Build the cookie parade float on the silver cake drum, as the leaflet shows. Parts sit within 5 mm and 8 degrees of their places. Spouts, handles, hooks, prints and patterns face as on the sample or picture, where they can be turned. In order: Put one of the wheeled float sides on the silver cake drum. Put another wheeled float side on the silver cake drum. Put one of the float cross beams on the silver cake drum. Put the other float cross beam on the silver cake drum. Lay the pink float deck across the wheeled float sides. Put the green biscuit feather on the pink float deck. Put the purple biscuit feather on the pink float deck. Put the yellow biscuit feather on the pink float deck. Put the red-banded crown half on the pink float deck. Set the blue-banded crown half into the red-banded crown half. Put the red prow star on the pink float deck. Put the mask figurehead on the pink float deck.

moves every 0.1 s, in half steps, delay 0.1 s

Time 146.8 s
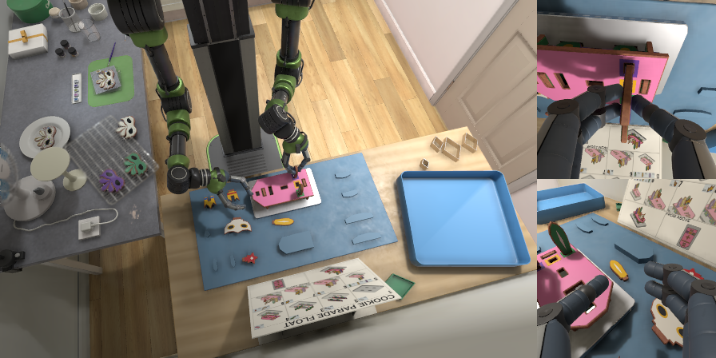C566 R476754341581539456454496411038t500472646i512527646m488527647e409739435 L522757372507591459598502520006t500512646i512488647m488489647e516739470

L500508502
L500508502
hold
hold
hold
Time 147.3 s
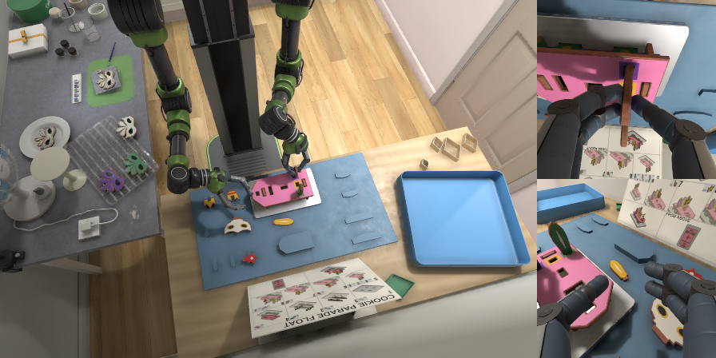C566 R476754341581539456454496411038t500472646i512527646m488527647e409739435 L522758372507591459598502520006t500512646i512488647m488489647e516739471

Lt500496499i500504499m500503499
Lt500499500i500501500m500501500
L499498504t500501500i500499500m500499500
L499496504t500502500i500498500m500498500
L499492506t500503500i500496500m500496500
L498484508t500504500i500495500m500495500
L498470516t500505500m500495500
L497454522
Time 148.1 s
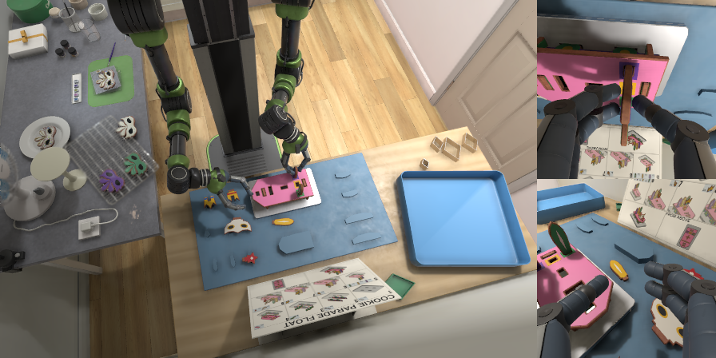C566 R476754341581539456454496411038t500472646i512527646m488527647e409739435 L522757373507591459598502520015t500516646i512484647m488484647e516739471

L496442528
L495438530
L496446526
L497460520
L499476512
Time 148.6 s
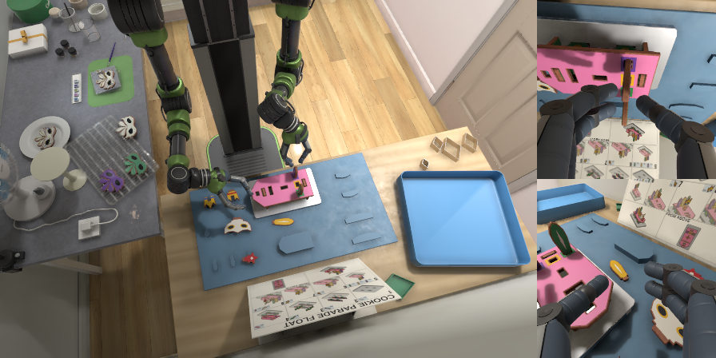C566 R476754341581539456454496411038t500472646i512527646m488527647e409739435 L521747378507591458598502520020t500519646i512482647m488482647e516739470

hold
hold
hold
hold
R509502498503500503500t500492500i500508500m500508500
R519506496507500506500t500484500i500516500m500516500
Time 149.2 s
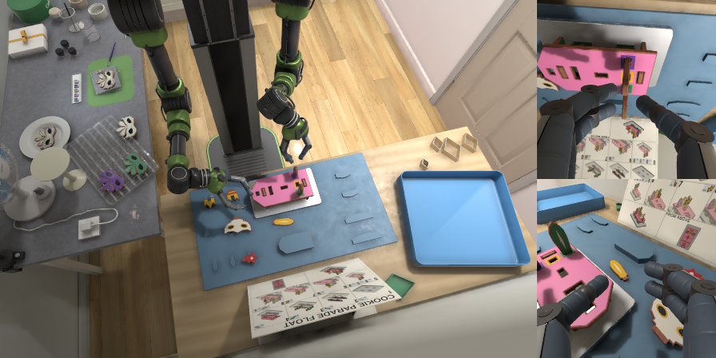C566 R477754341581540456454497411041t500471646i512528646m488528647e409739435 L521745379507591459598502520020t500519646i512482647m488482647e516739470

R530510493513504513500t500476500i500523500m500523500
R537512490522510519500t500479500i500521500m500521500
R540514489527516527500m500514499
R542514489531520528500
R543514489532524530500
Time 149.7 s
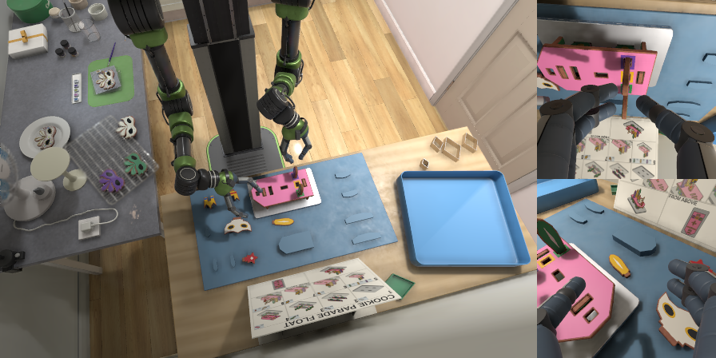C566 R483757339572556458448502415092t500445646i512553647m488554647e411738430 L521745379507591459598502520020t500519646i512482647m488482647e516739470

R543512489534528528500
R543514489534530528500
R543514489533530526500
R543514489533532526500
R543514489533534524500
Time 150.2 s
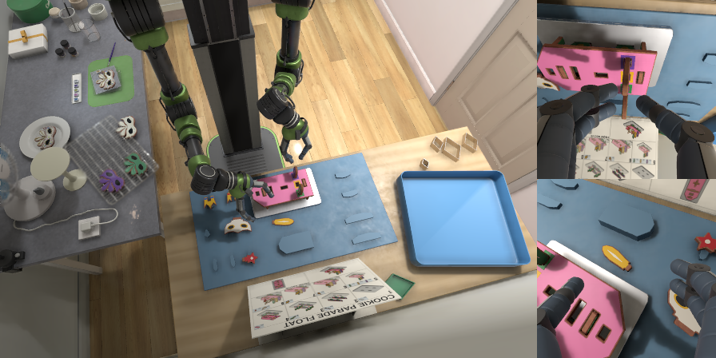C566 R491761337551577461432509428093t500444646i512554647m488555647e416737423 L521745379507591459598502520020t500519646i512482647m488482647e516739470

R542514489532536522500
R542514489532536522500
R540516489532536520500
R540514489530538519500
R540516489530538519500
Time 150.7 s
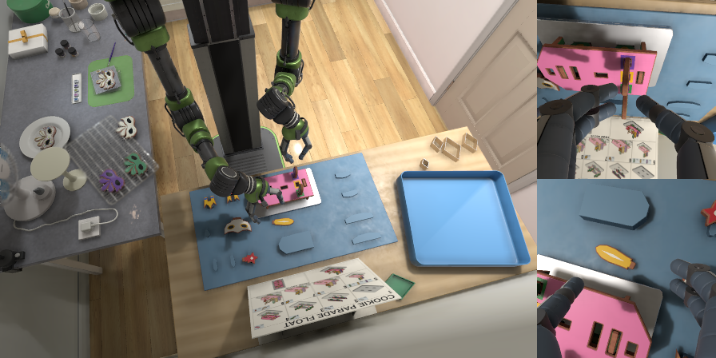C566 R499764334531590470415512449093t500444646i512554647m488555647e424734415 L521745379507591459598502520020t500519646i512482647m488482647e516739470

R537516490530540519500
R537516490530540519500
R535516490529542517500
R535516490529542517500
R533518489528540519500
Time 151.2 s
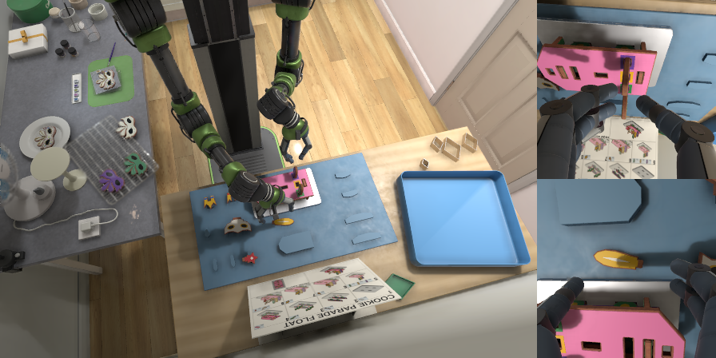C566 R505768332512598484403508476093t500444646i512554647m488555647e432729407 L521745379507591459598502520020t500519646i512482647m488482647e516739470

R533522489528536519500
R531526489527530518500
R524524493519520515500
R515520497
hold
